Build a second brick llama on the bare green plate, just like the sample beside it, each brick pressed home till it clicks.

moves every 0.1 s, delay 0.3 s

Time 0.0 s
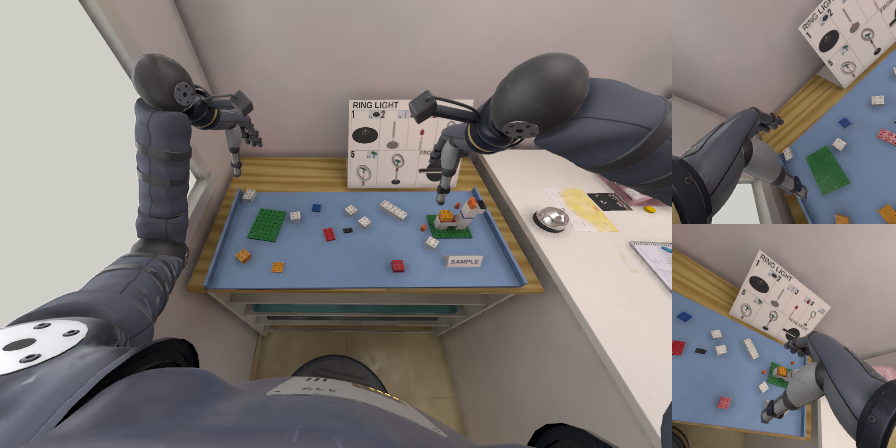C553 R550575336500600500518500598096t515488623i521606624m504606625r487607622l472604602e619546281 L447583365500600500482500402096t515512623i521394624m504394625r487393622l472396602e412599306 E510553

hold
L505499500e499497502
L512497501e497493504
L523495502500499500500e496486509
L535493502500498500500e497479514
L545491502500498500500e503473520
L552488503500498500500e511469524
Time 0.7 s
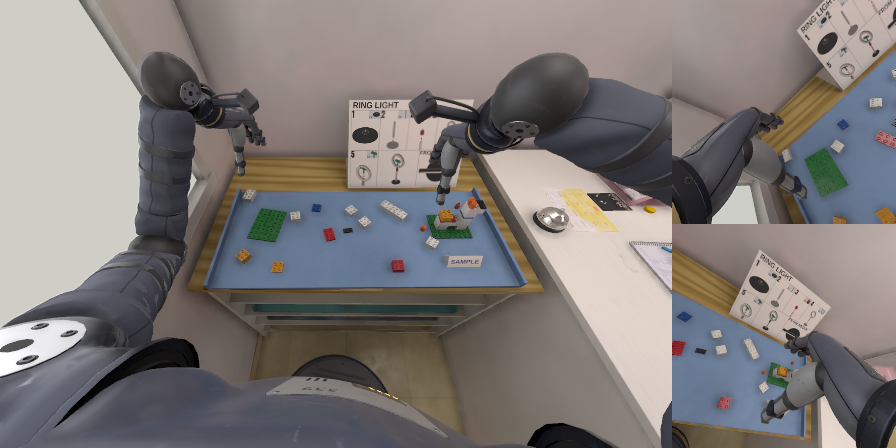C553 R550575336500600500518500598096t515488623i521606624m504606625r487607622l472604602e619546281 L452582365500600500482500402096t515512623i521394624m504394625r487393622l472396602e411596308 E510553

L554487504500498499500e518466526
L554486504500498499500e520464525
L551484504500498500500e522463523
L549482505501498500500e525459521
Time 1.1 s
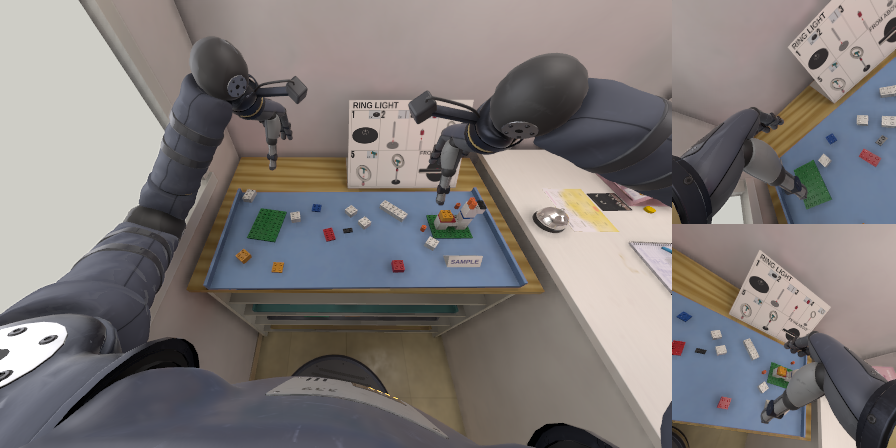C553 R550575336500600500518500598096t515488623i521606624m504606625r487607622l472604602e619546281 L473578367500600500485500401096t515512623i521394624m504394625r487393622l472396602e415583318 E510553

L548480505501498499500e526457518
L546478505500498499500e528453515
L543476505500498499500e528453511
L541474506500497499500e532458508
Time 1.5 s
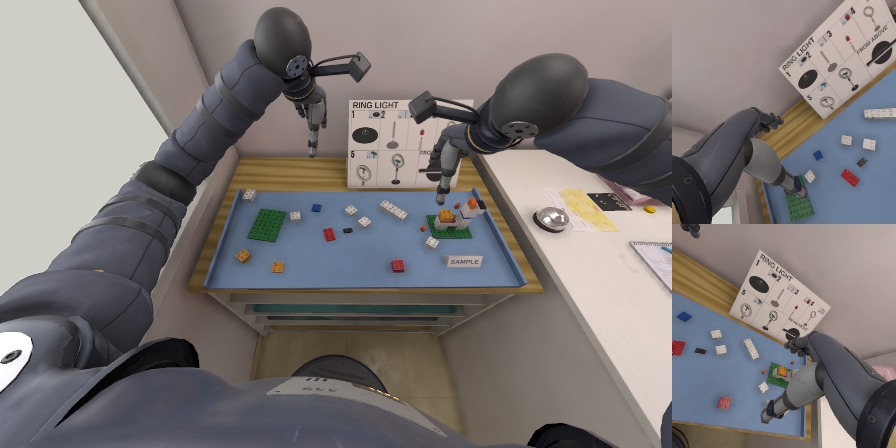C553 R550575336500600500518500598096t515488623i521606624m504606625r487607622l472604602e619546281 L494570369500600500488500401096t515512623i521394624m504394625r487393622l472396602e426566327 E510553

L538471507e536467504
L537469507501498500500e539469501
L535468507501498500500e536461497
L534466507500498500500e533453492
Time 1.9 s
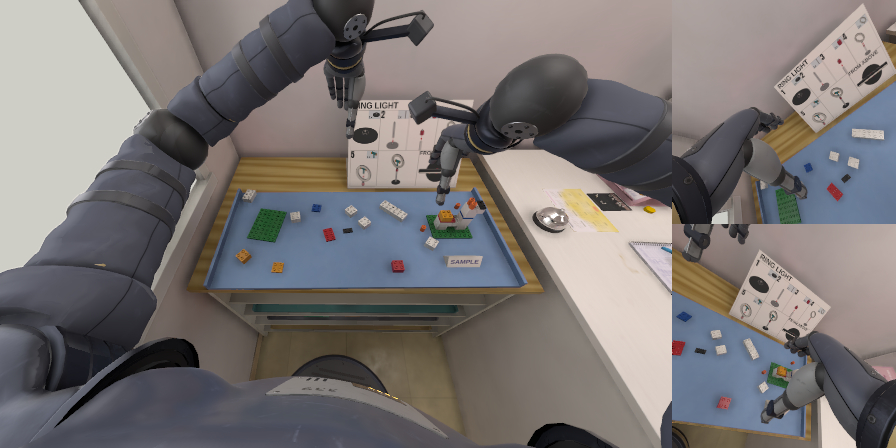C553 R550575336500600500518500598096t515488623i521606624m504606625r487607622l472604602e619546281 L512559371500600499492499400096t515512623i521394624m504394625r487393622l472396602e440548331 E510553

L531464508500498500500e532451487
L529462508501497499500e536458484
L526464508
L523469507500498500500e537472479
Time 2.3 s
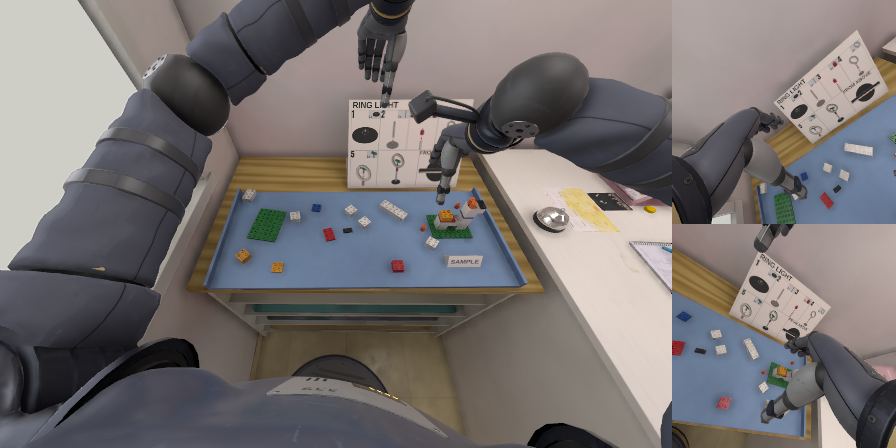C553 R550575336500600500518500598096t515488623i521606624m504606625r487607622l472604602e618546281 L527545375499600499495499400096t515512623i521394624m504394625r487393622l472396602e455529327 E510553

L518476506e531476480
L512482504501499500500e522484484
L506490502e512492491
hold
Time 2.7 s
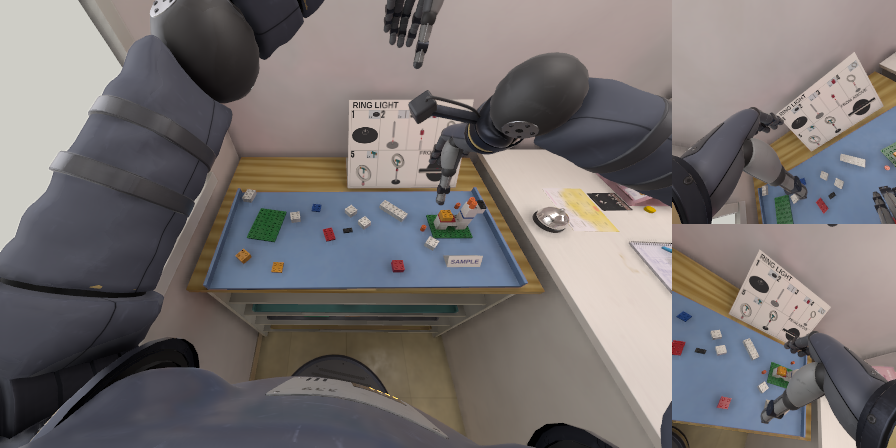C553 R550575336500600500518500598096t515488623i521606624m504606625r487607622l472604602e618546281 L537532378499600499498499400096t515512623i521394624m504394625r487393622l472396602e471517319 E510553

hold
hold
hold
B500500504
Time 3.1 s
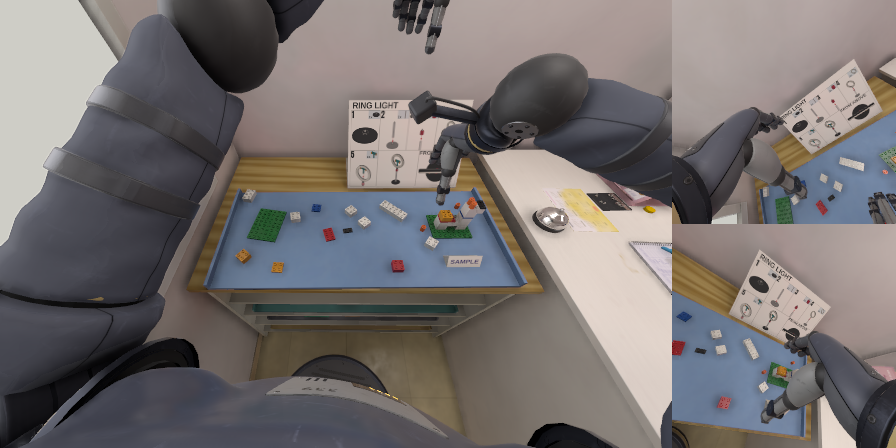C553 R550575336500600500518500598096t515488623i521606624m504606625r487607622l472604602e619546281 L538529378499600500498500400096t515512623i521394624m504394625r487393622l472396602e474515317 E510553

B501500514
B503500528
R497500501 L497500502 B504500542
L496501503500499499500 B505500554
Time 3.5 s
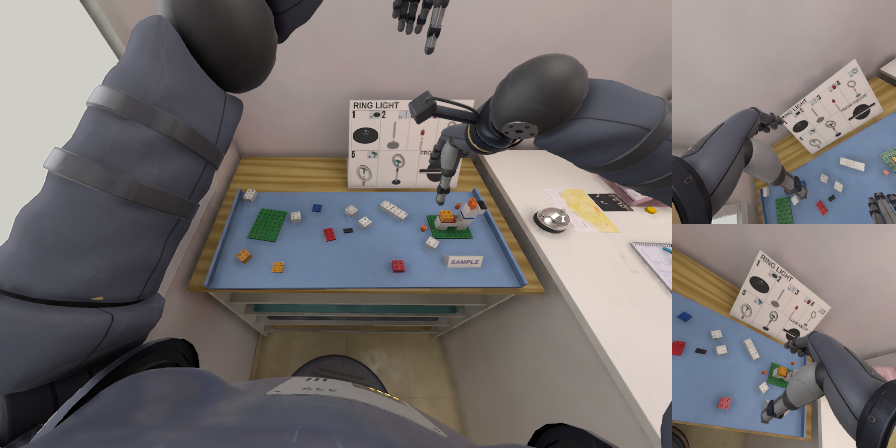C553 R550575336500600500518500598096t515488623i521606624m504606625r487607622l472604602e618546281 L538529378499600500498500400096t515512623i521394624m504394625r487393622l472396602e474515317 E510553

L496500502 B505500563
B506500570
R499499499 B506500574
R499499499 L499499499 B507501576
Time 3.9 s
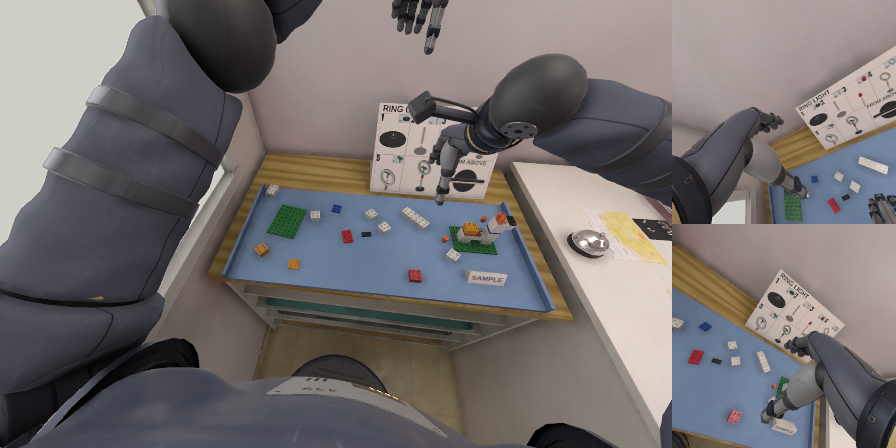C553 R550575336500600500518500598096t515488623i521606624m504606625r487607622l472604602e618546281 L538529378500600500499500400096t515512623i521394624m504394625r487393622l472396602e473515317 E510553

L499500500 B507501576
B506500572
B505500565
B505500556
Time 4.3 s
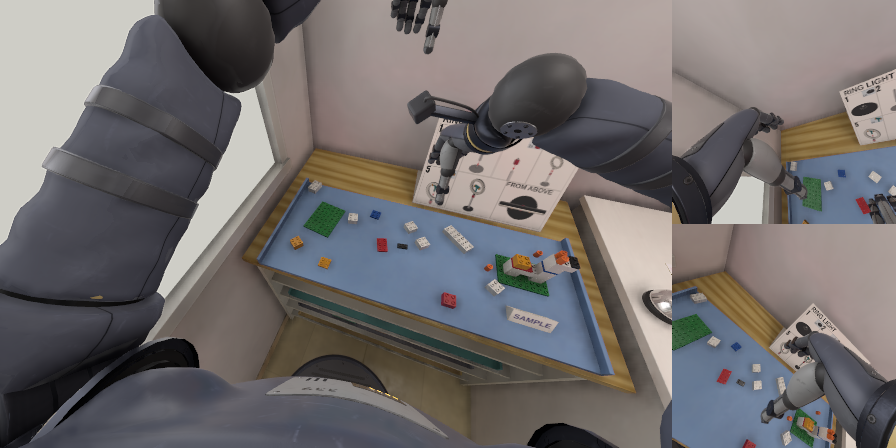C553 R550575336500600500518500598096t515488623i521606624m504606625r487607622l472604602e618546281 L538529379500600500499500400096t515512623i521394624m504394625r487393622l472396602e473515317 E510553

R501499498 B504500546
L502499498 B503500533
R502500499 L503500499 B502500519
hold
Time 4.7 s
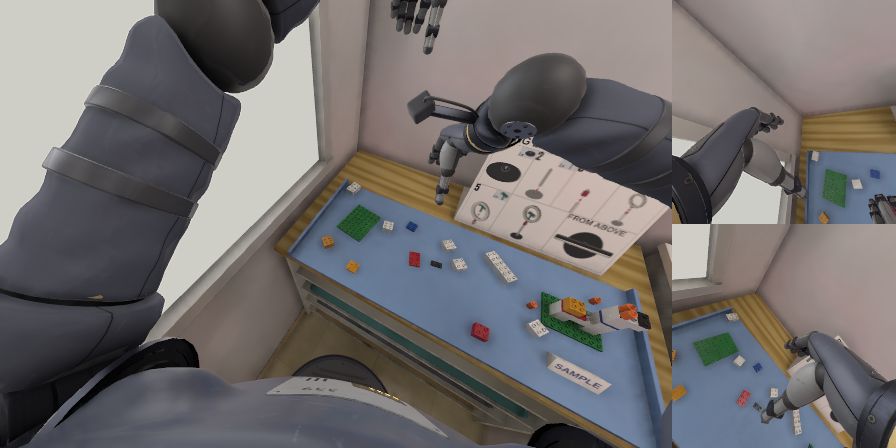C553 R550575336500600500518500598096t515488623i521606624m504606625r487607622l472604602e619546281 L538529379500600500499500400096t515512623i521394624m504394625r487393622l472396602e474515317 E510553

L503500498
hold
R501500499
hold
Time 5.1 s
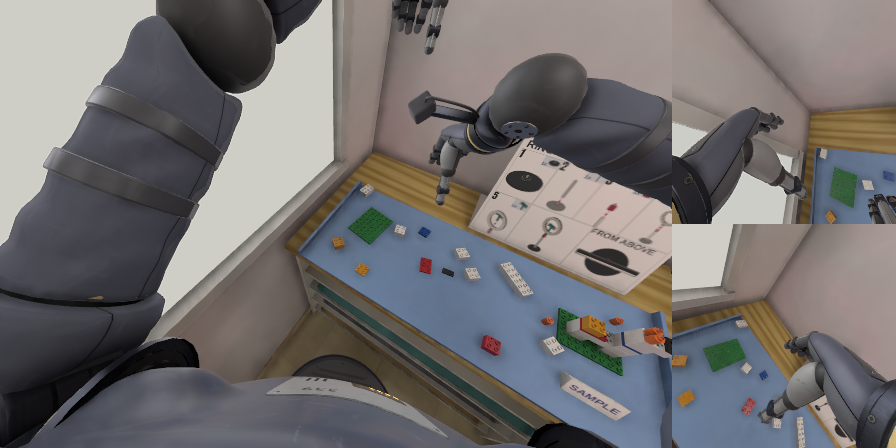C553 R550575336500600500518500598096t515488623i521606624m504606625r487607622l472604602e618546281 L538529378500600500499500400096t515512623i521394624m504394625r487393622l472396602e474515317 E510553

hold
hold
hold
E499500
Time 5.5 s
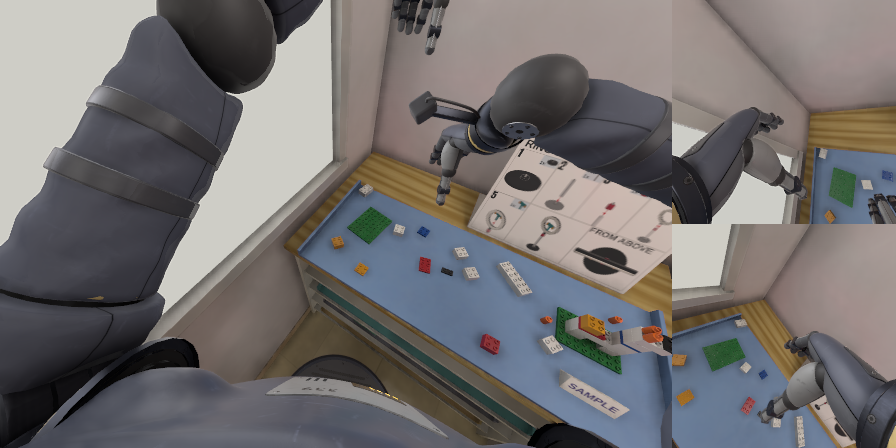C553 R550575336500600500518500598096t515488623i521606624m504606625r487607622l472604602e619546281 L538529378500600500499500400096t515512623i521394624m504394625r487393622l472396602e474515317 E510553

E486500
E459500
E426500
E401500
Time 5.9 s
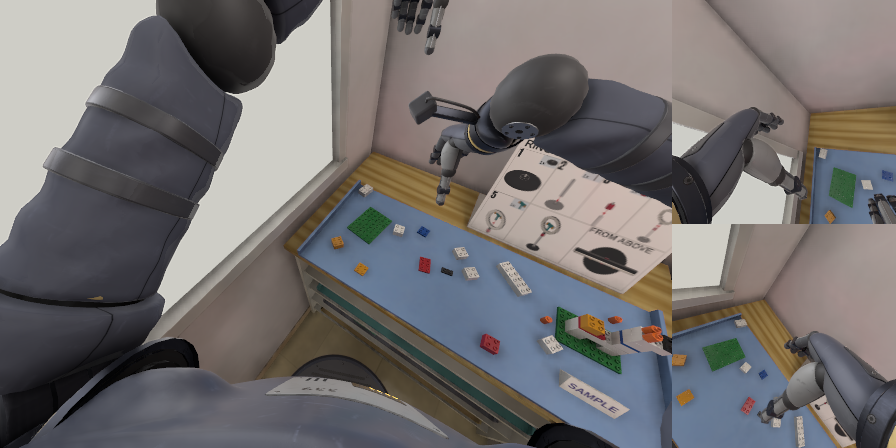C553 R549575337500600500517500599096t515488623i521606624m504606625r487607622l472604602e618546282 L537529379500600500500500400096t515512623i521394624m504394625r487393622l472396602e473515317 E510553

E392500
E405500
E435500
hold
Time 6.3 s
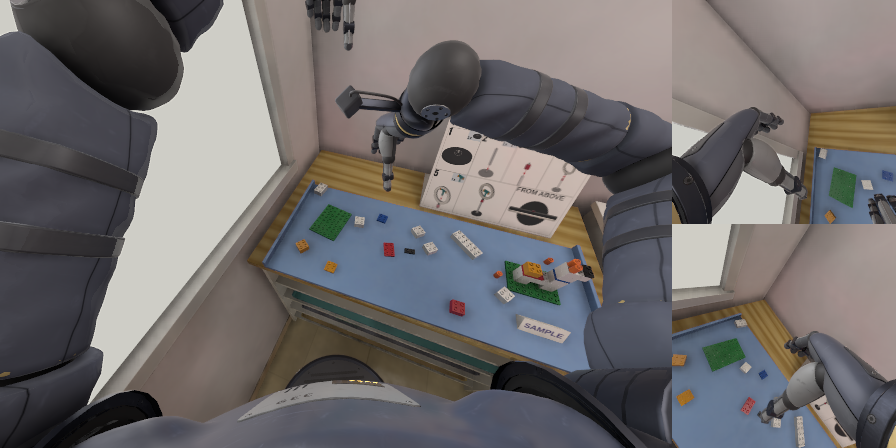C553 R510575348500600500482500598096t515488623i521606624m504606625r487607622l472604602e593546321 L484529382500600500535500406096t515512623i521394624m504394625r487393622l472396602e446515302 E489553

hold
hold
hold
hold
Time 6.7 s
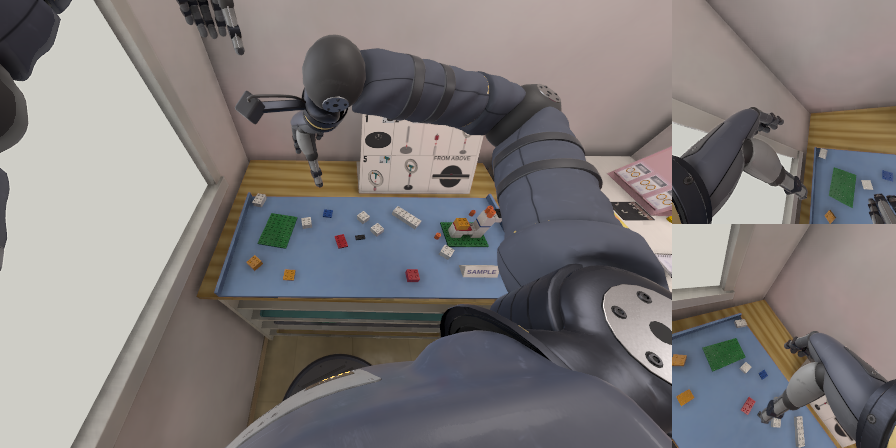C553 R484575347500600500461500592096t515488623i521606624m504606625r487607622l472604602e572546339 L451529375500600500555500416096t515512623i521394624m504394625r487393622l472396602e432515289 E477553

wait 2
R500500499
R498502497498500501500
R496504494496500503500
R494505491493500505500
R493507487490500507500
R491508483487501508500
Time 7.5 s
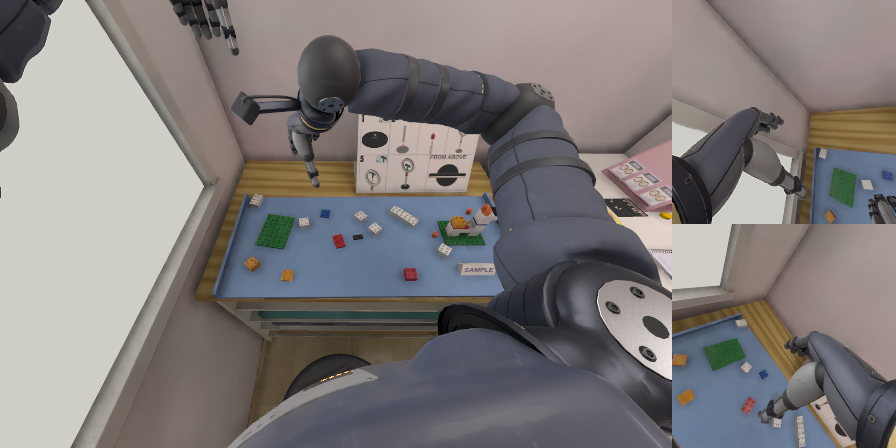C553 R483576346499600498460502592096t515488623i521606624m504606625r487607622l472604602e571547339 L450529375500600500555500417096t515512623i521394624m504394625r487393622l472396602e431515288 E476553

R489509479485502509500
R487508476482502511500
R486507473479503513500
R486504470476504513500e504525498
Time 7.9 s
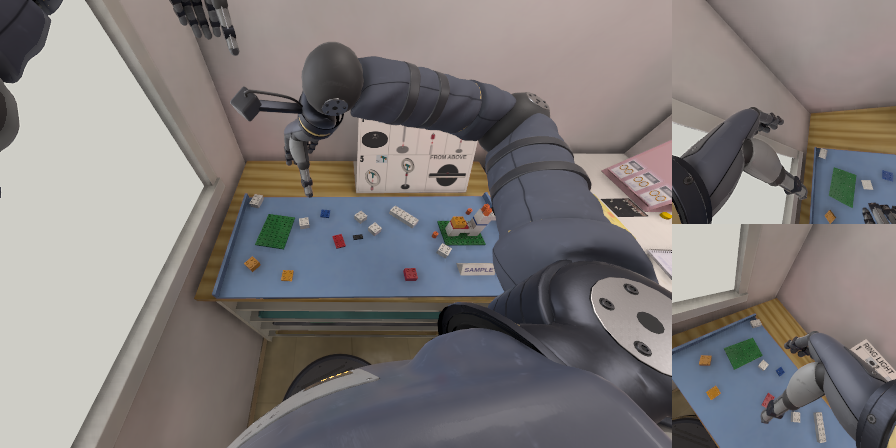C553 R479579339488598482460512591096t515488623i521606624m504606625r487607622l472604602e572552339 L450529375500600500555500417096t515512623i521394624m504394625r487393622l472396602e431515288 E476553

R487501467473505514500e503527496
R487497467470506515500e505527494
R488491467466507515500e507527492
R489486468463508514500e507529491
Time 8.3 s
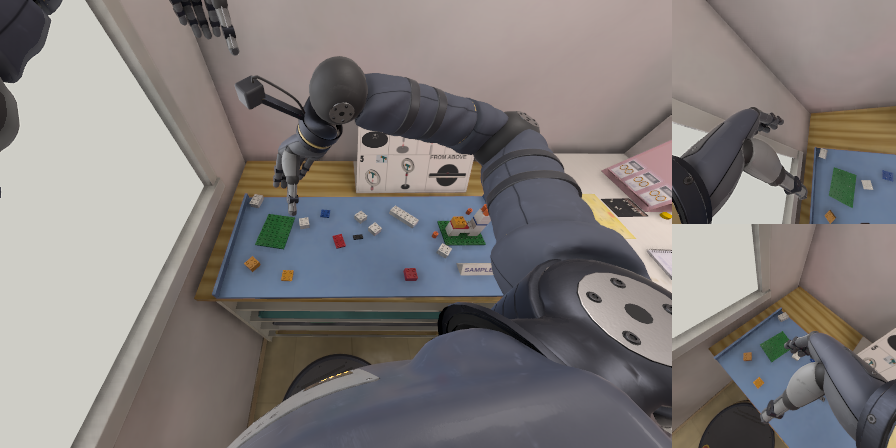C553 R473580326470583454461533586096t515488623i521606624m504606625r487607622l472604602e573561338 L450529375500600500555500417096t515512623i521394624m504394625r487393622l472396602e432514288 E476553

R491481471460510513500e508530489
R494476476457511513500e510529487
R497471483455511512500e512530485
R501467491452512511500e512531482
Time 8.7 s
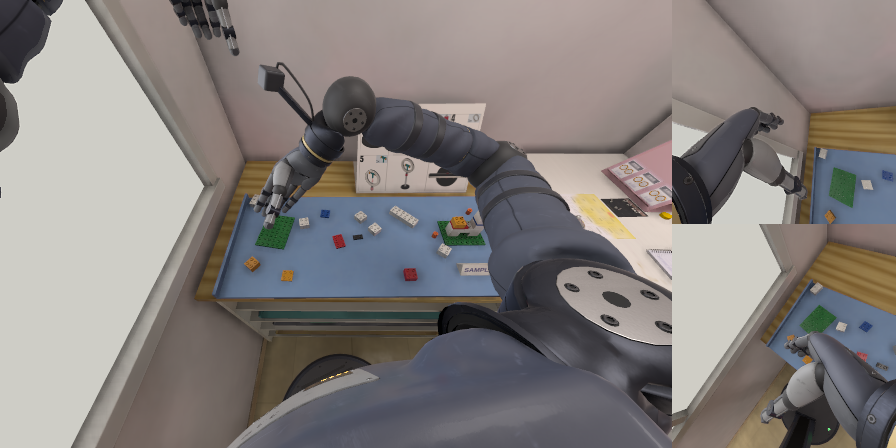C553 R467575311449543425459564565096t515488623i521606624m504606625r487607622l472604602e576574335 L450529375500600500555500417096t515512623i521394624m504394625r487393622l472396602e431515288 E476553

R505464500449512510500e514531479
R511462509447510510500
R518461518448508511500
R523464528449507512500
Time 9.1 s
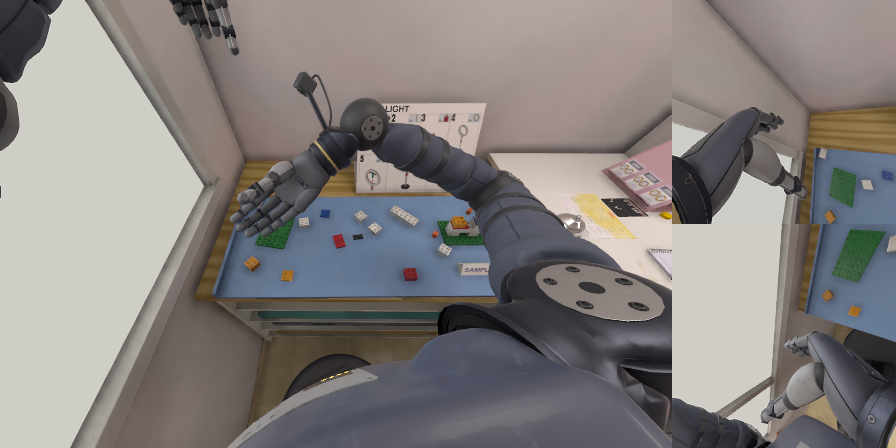C553 R466559305433480429454587519096t515488623i521606624m504606625r487607622l472604602e582586327 L450529375500600500555500417096t515512623i521394624m504394625r487393622l472396602e431515288 E476553

R528469537449507512500
R532476545448507511500e522516471
R535484550448507510500e523511470
R537494554448507510500e522510469
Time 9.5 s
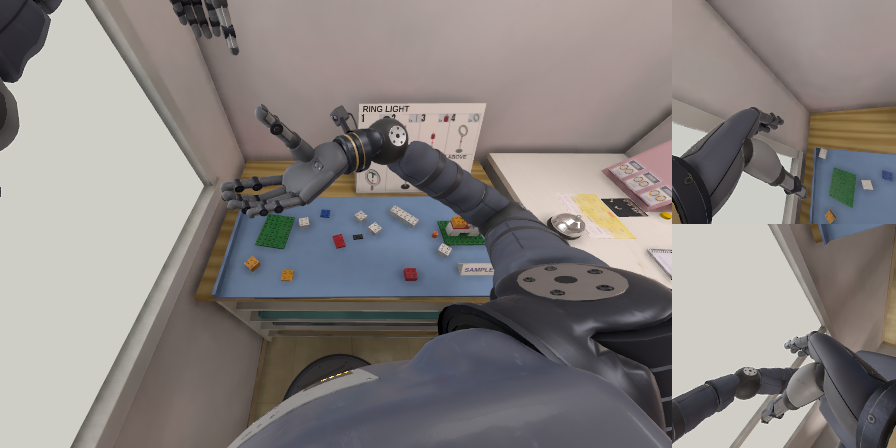C553 R474541316434429475440570462096t515488623i521606624m504606625r487607622l472604602e590596316 L450529375500600500555500417096t515512623i521394624m504394625r487393622l472396602e431515288 E476553

R539504555448507510500e521509468
R540515554448506509500e521507469
R540524550449506509500e521504469
R540533544449506509500e520501469
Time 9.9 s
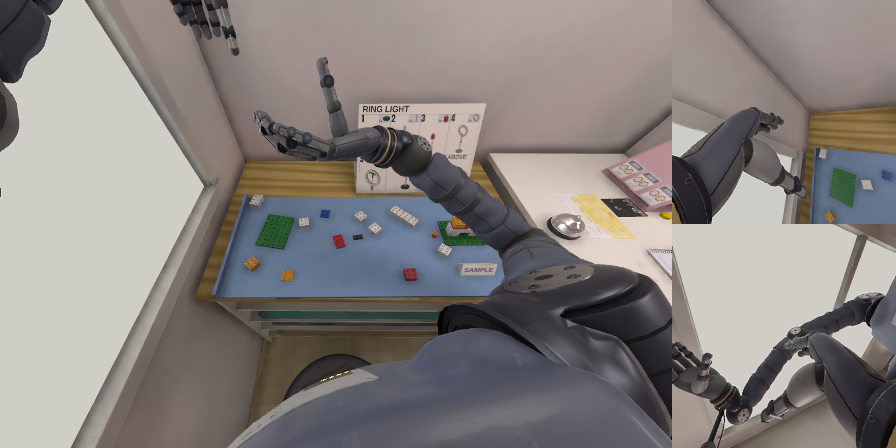C553 R487535338444424532429525435096t515488623i521606624m504606625r487607622l472604602e597599307 L450529375500600500555500417096t515512623i521394624m504394625r487393622l472396602e431515288 E476553

R539539537450505509500e519498469
R537544529451505508500
R534547520452505508500
R531549511454504508500e517491475
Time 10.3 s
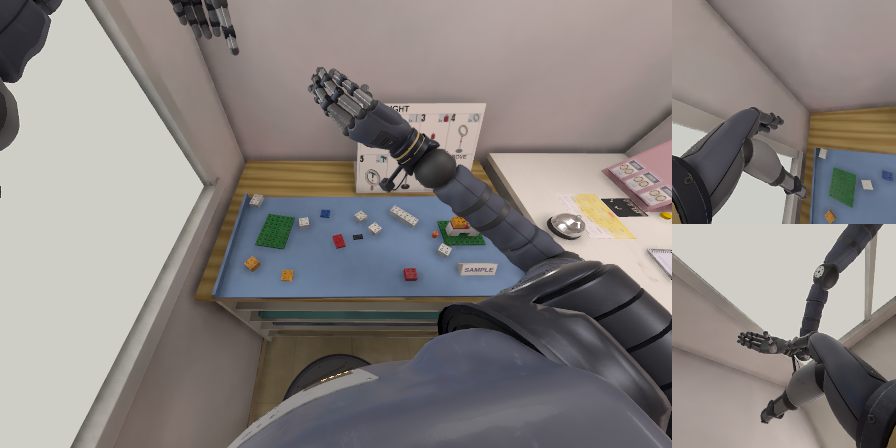C553 R507549363458471586424460449096t515488623i521606624m504606625r487607622l472604602e609599291 L450529375500600500555500417096t515512623i521394624m504394625r487393622l472396602e431515288 E476553

R529548503455504507500e515490476
R529547498457505505500e514489478
R531544497462507500500e511491482
R534538497468509495500e507494486
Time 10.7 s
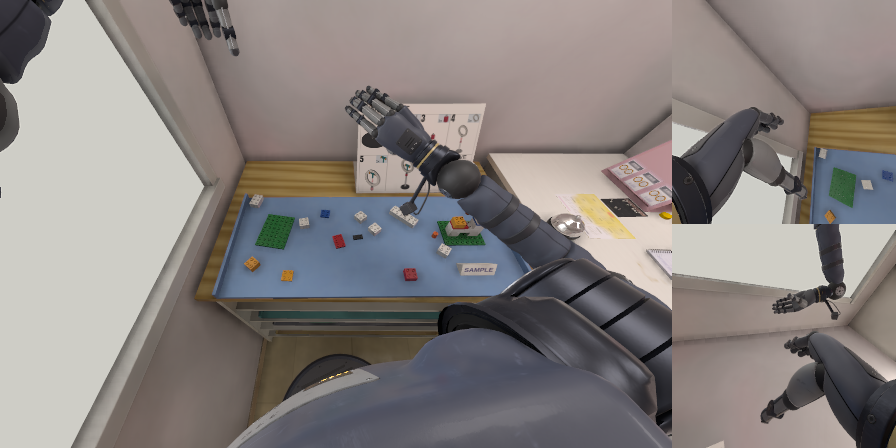C553 R522572371463529588430429493096t515488623i521606624m504606625r487607622l472604602e617594280 L450529375500600500555500417096t515512623i521394624m504394625r487393622l472396602e431515288 E476553

R535531495474509492500e504496488
R533527492477507491500e503497490
R531524488478506491500e503497491
R529520484479505492500e503496492
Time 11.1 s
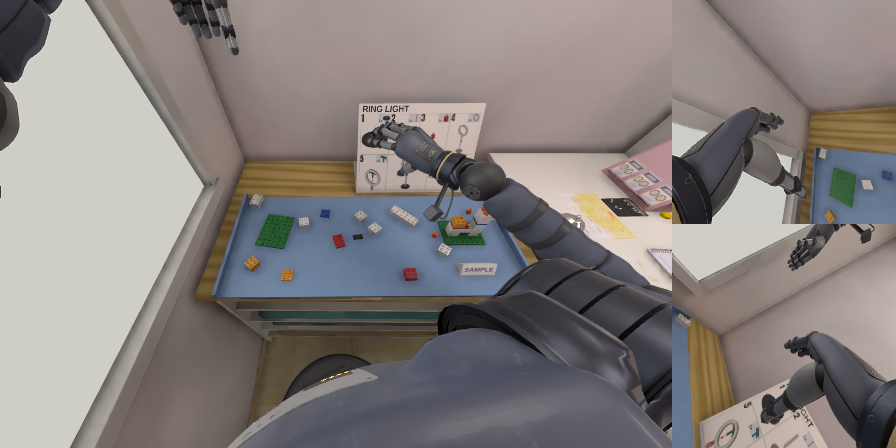C553 R536591369472571565431439537096t515488623i521606624m504606625r487607622l472604602e620590273 L450529375500600500555500417096t515512623i521394624m504394625r487393622l472396602e431515288 E476553

R527517481481504493500e504495491
R524514480482502493500e504495493
R522511480483501494500e503496495
R519509480485501495500e503496495
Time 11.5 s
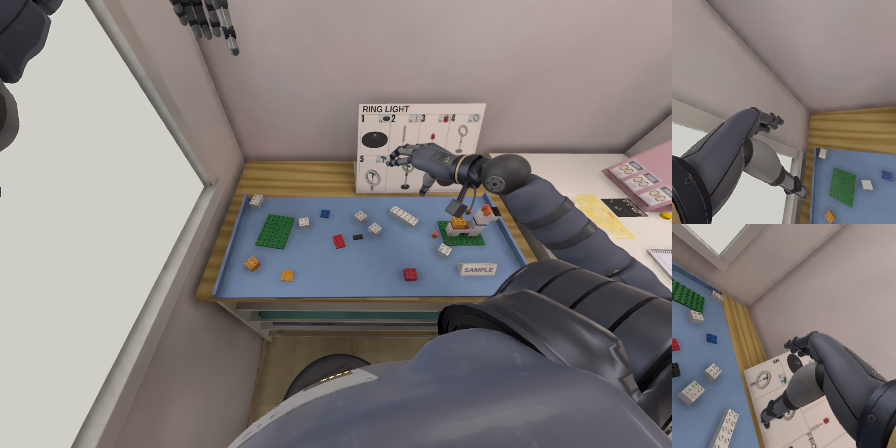C553 R550601362486590541429462559096t515488623i521606624m504606625r487607622l472604602e622589269 L450529375500600500555500417096t515512623i521394624m504394625r487393622l472396602e431515288 E476553

R517507480487501495500e502496495
R515505481488500495500
R512503483490500497500
R510502486491500497500
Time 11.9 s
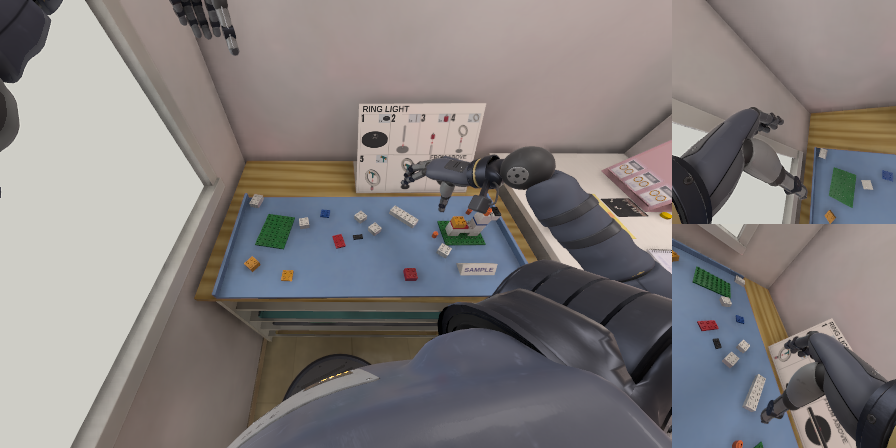C553 R559606352494598519428483567096t515488623i521606624m504606625r487607622l472604602e623588266 L450529375500600500555500417096t515512623i521394624m504394625r487393622l472396602e431515288 E476553

R508501489493500498500
R506500492495500498500
R504501494496500499500
R502500496
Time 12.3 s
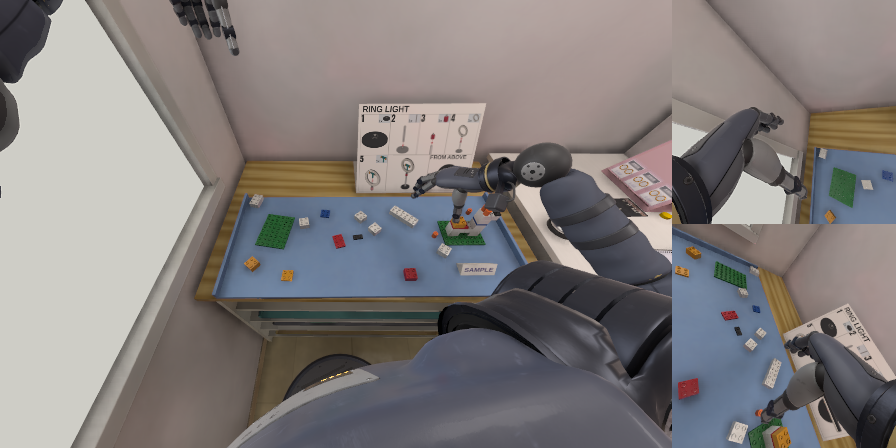C553 R564608345499600504427496568096t515488623i521606624m504606625r487607622l472604602e624586265 L450529375500600500555500417096t515512623i521394624m504394625r487393622l472396602e431515288 E476553

hold
hold
hold
R500503500e500504501 L500503500e500503500
